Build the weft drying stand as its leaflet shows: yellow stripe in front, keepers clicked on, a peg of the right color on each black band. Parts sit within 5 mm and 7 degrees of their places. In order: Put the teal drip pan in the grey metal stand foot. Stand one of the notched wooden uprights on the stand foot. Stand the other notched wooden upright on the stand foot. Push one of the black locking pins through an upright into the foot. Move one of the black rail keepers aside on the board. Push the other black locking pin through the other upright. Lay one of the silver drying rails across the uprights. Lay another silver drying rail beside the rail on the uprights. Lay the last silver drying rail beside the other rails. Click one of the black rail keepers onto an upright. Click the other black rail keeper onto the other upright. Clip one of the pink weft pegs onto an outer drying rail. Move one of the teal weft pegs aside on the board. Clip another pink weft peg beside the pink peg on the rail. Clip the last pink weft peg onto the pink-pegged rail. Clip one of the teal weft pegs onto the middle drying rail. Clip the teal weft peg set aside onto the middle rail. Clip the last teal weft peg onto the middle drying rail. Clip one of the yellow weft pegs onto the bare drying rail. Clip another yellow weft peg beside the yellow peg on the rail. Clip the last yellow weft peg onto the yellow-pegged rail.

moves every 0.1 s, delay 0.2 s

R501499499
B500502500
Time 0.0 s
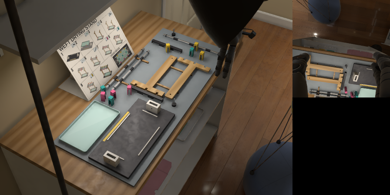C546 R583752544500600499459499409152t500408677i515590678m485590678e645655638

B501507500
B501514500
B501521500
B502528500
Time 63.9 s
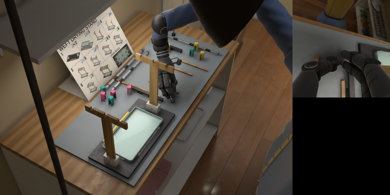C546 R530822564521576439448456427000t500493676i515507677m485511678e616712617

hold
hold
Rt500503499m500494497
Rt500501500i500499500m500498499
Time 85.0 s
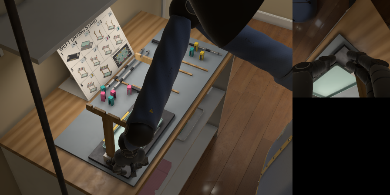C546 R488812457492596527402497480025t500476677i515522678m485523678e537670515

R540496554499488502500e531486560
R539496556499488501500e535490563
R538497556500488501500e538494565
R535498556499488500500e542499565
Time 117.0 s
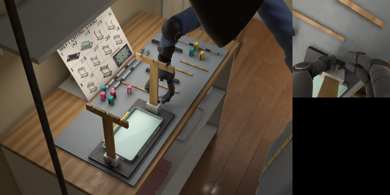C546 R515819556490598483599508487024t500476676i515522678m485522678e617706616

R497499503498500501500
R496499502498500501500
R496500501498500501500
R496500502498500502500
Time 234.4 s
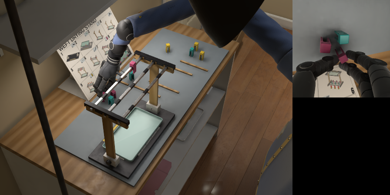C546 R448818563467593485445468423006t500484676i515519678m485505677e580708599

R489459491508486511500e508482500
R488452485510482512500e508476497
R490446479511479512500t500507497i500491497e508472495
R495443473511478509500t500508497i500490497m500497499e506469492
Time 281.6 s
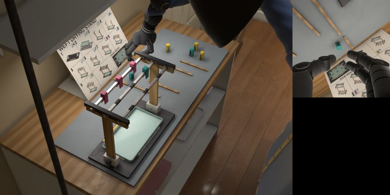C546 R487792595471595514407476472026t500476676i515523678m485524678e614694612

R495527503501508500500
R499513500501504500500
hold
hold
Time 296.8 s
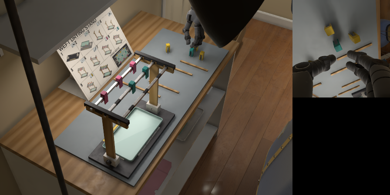C546 R561810646491595470554479419026t500475677i515523678m485523678e664704621

R500498498
hold
hold
hold
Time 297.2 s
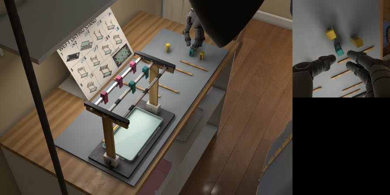C546 R561811646491595470555479419026t500475677i515523678m485523678e664705621

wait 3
R500497499
hold
R500498498
hold
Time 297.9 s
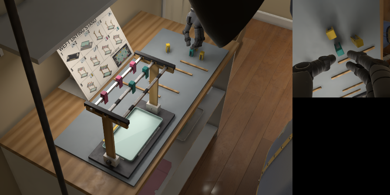C546 R561811646491595470555479419026t500475677i515523678m485523678e664705621

R501499498
R501506499500501499500
R502513498500502499500e497513503
R501515498501502500500e499517504
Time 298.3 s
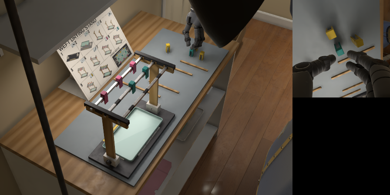C546 R561812646492595470554479419026t500475677i515523678m485523678e663705621

R501512498e500514503
R501506498e497509502
R501501498e497505501
Re497500500
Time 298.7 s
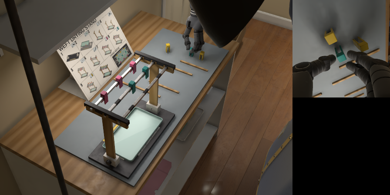C546 R561818646492595471553479417026t500475677i515523678m485523678e664710622

hold
hold
Rt500504500i500496500m500497501
Rt500505500i500494500m500496501
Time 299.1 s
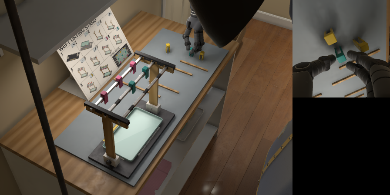C546 R561818646491595471553480417026t500475677i515523678m485523678e664710622

Rt500505500m500495500
Rt500505500i500494500m500494500
Rt500505500i500494500m500494500
Rt500500499i500499500m500494500
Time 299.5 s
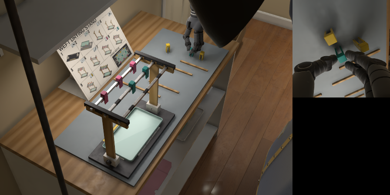C546 R561818646491595471553480417016t500480677i515518679m485519678e664710622

Rm500494500
Rm500494500
Ri500499499m500494500
Rt500502500i500496499m500498499
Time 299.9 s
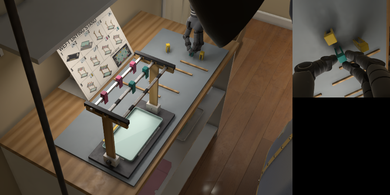C546 R561818646491595471553480417012t500480676i515518679m485511679e664710622

Rt500506498i500493497m500497497
Rt500510497i500490497m500495497
Rt500510496m500495497
Ri500490497
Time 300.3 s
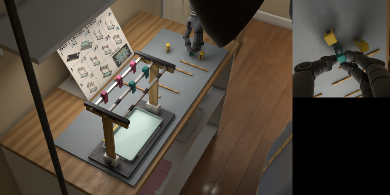C546 R561818646491595471553480417009t500481676i515516678m485507677e664710622

Rt500509497i500489496
Ri500488496
Rt500508497m500499500
R500497499
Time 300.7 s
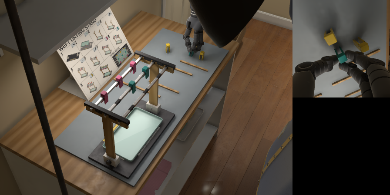C546 R561818646491595471553480417005t500483676i515517679m485504675e664710622

R500488498500500501500
R498476495501500503500
R495464484502500506500
R491456473503501508500
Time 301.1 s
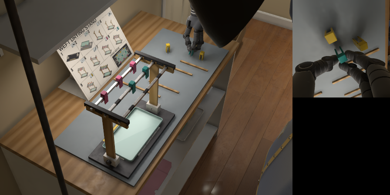C546 R561815646490595471553480417005t500483676i515517679m485504675e665710622

R488453463503501509500
R484453456502500508500e521499497
R483454453502500507500e512495497
R483454452502500506500e507492497
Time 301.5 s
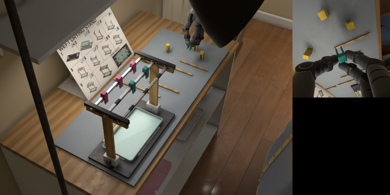C546 R556797634479595476553491416005t500483676i515517679m485504675e677711621

R484455450502499505500
R484455450501499504500
R483456450501499503500
R483456449501500502500
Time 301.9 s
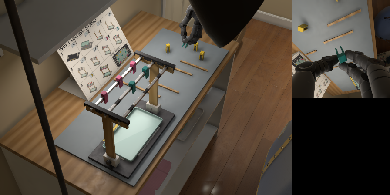C546 R548778614471594480554499416005t500483675i515517679m485504675e681708620

R482457448501500502500e484474495
R482458447501499501500e480468493
R481460446501499501500e477468492
R479462447501500501500e474469491
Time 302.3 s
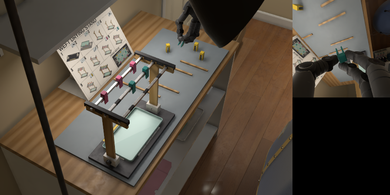C546 R541760593468593483554503416005t500483675i515517679m485504675e675698618

R478464446501500500500e470467489
R476466445e466466487
R474469444500499499500e463466485
R473472445500499499500e461467482
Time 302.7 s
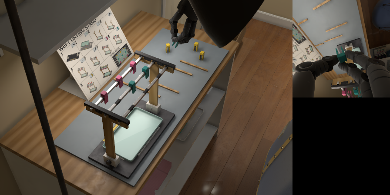C546 R531745571468594485554505416005t500483675i515517679m485504675e664683614

R471475444500500498500e458469480
R470478444499500498500e456471478
R468481444499500497500e453473476
R466483445498500497500e451476474
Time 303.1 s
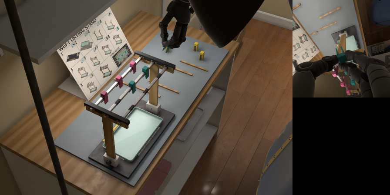C546 R519734548471595486555504416005t500483675i515517679m485504675e646667605

R464488444498500497500e448480472
R462492444498500496500e446484471
R460496445497500495500e444488468
R459500445496500495500t500507498i500487495m500499500e443493467
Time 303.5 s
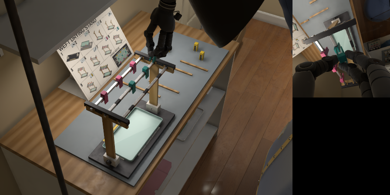C546 R502728522477596484554499416005t500483675i515517679m485504675e617652589

R459504447496500494500e443498466
R459508449496500494500e442503465
R460512452496500494500e444508466
R463515457496500493500e449511468
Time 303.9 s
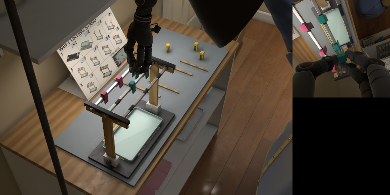C546 R484730499487597479554489416004t500483676i515517679m485503675e592649573

R472515467496501493500e458513474
R482514478496501495500e471514485
R492508490497500497500
hold
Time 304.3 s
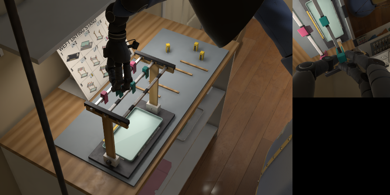C546 R472736486496597474552480417004t500483676i515517679m485503675e576652562

hold
hold
hold
hold
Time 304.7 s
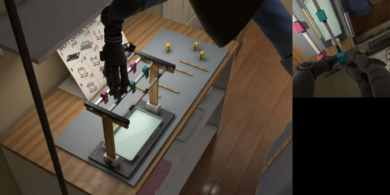C546 R471737485498596472552477418004t500483676i515517679m485503675e573654560

hold
hold
hold
hold
R501499498
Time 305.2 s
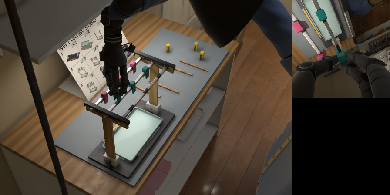C546 R471737485498596472552477418004t500483676i515517679m485503675e573654561

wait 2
R501499499
R501500499501500502500
R501502499502500503500
R501502499502500503500
R501503498502500503500
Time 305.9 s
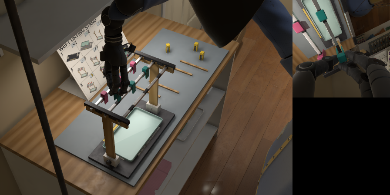C546 R471738485497596472552478417004t500483676i515517679m485503675e573654561

R500503498
R500503498
R500503499
R501504499
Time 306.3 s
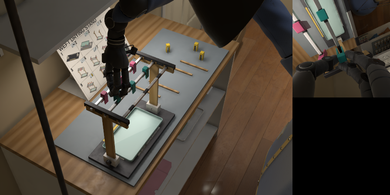C546 R471739485493597475553482417004t500483676i515517679m485503675e574654562

R501505498
R501505498
R501504498
R501504498
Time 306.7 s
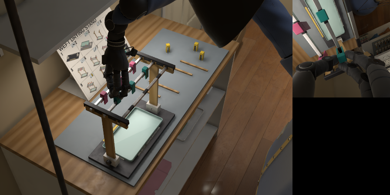C546 R471742485493597475553482417004t500483676i515517679m485503675e573656563

R500505498
R500505499
R501505499
R501504499
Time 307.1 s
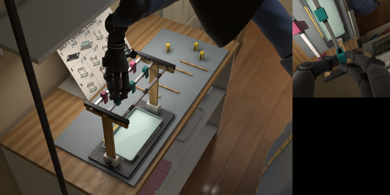C546 R471744485493597475553482417004t500483676i515517679m485503675e573657563

R501504498
R500504498
R500505498
R501505499
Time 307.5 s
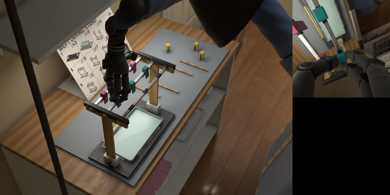C546 R471746485493597475553482417004t500483676i515517679m485503675e572658564

R501503499
hold
hold
hold
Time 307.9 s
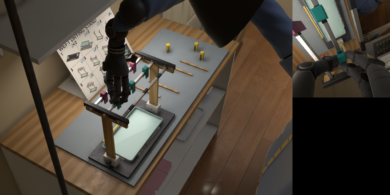C546 R471748485493597475553482417004t500483676i515517679m485503675e572659565

hold
hold
R500499498
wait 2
R501500498
hold
Rt500504499i500492498
Rt500501500i500499500
Rt500499500i500501500m500502500
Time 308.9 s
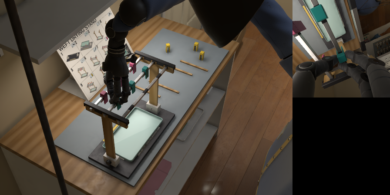C546 R471748485493597475553482417004t500483676i515517679m485503675e571660565

Rt500497500i500502500m500503501
Rt500496499i500503499m500505500
Rt500492500i500506499m500513501
Rt500494500i500506499m500520502
Rt500497501i500505499m500523503
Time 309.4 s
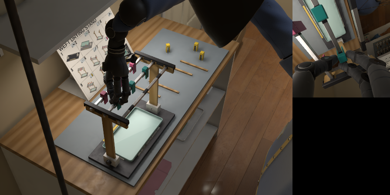C546 R471749485493597475553482417009t500480676i515520679m485504675e571660565

Rm500521503
R501499498m500518504
Ri500497500
Rm500496500
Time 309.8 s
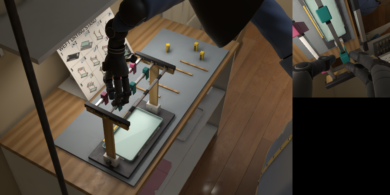C546 R471749485493597475553482417030t500475677i515527678m485528677e571660565

Rm500491499
hold
Rm500495500
hold
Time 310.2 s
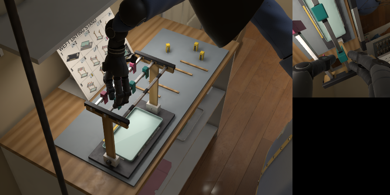C546 R471749485493597475553482417029t500475677i515524678m485529678e571660565

hold
hold
R500488498
R501478500500502500500e505490496
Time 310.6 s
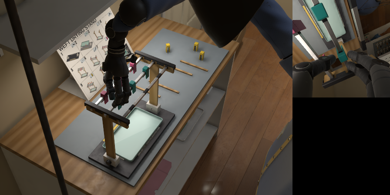C546 R471749485493597475553482417026t500475677i515524678m485524678e571660565

R503474509500508500500e512490503
R507476522501516501500e519494513
R511479540501521501500e527498524
R514481554501523501500e533499529
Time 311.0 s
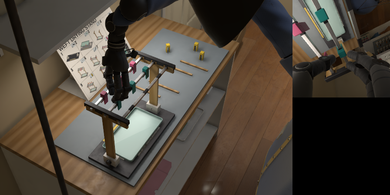C546 R471742487492597475548482414026t500475677i515524678m485524678e574656565

R515485561501524500500e536501530
R515489563501525500500e540493523
R515494563501525500500e540493521
R516498561501525500500e535502523
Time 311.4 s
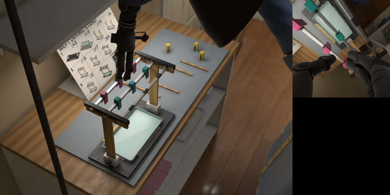C546 R476734508483596480518483403026t500475677i515524678m485524678e589655576

R516503563501525500500e531511526
R516506563501524500500e529513526
R517510562501524500500e532504519
R518513560501523500500e532502515
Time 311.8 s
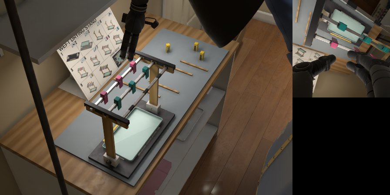C546 R483734536477596487482483403026t500475677i515524678m485524678e605655586

R519514557501522500500e528509517
R519516555501521501500e524516520
R520520556501521501500e524519521
R522522557501522500500e523521521
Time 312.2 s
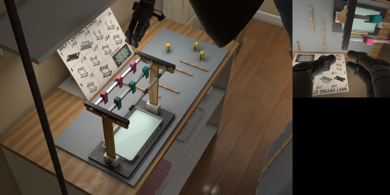C546 R490739562474596495451482415026t500475677i515524678m485524678e619658594

R522524555501521500500e521522520
R522527553501521500500e521523519
R523529552501521501500e521524518
R524530551501520501500e521525517
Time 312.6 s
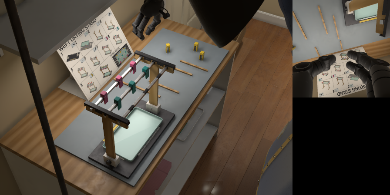C546 R500751590473596504424481437026t500475677i515524678m485524678e632668605

R524532550501519501500
R524534550501519500500
R523536549501519500500
R523537547501519501500
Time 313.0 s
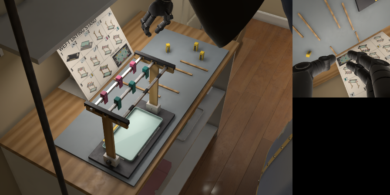C546 R509763610474596511411481459026t500475677i515524678m485524678e639676610

R523539545502518501500
R523540545502517501500
R521541544501516501500e509524509
R521543543501516501500
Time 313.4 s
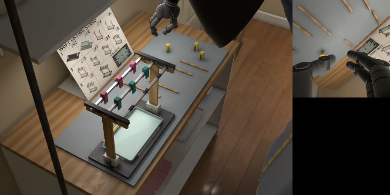C546 R519780631477596518403480485026t500475677i515524678m485524678e646688616

R518544537502515501500
R515543530502514501500
R509535519501512501500
R505526509501509501500e496521505
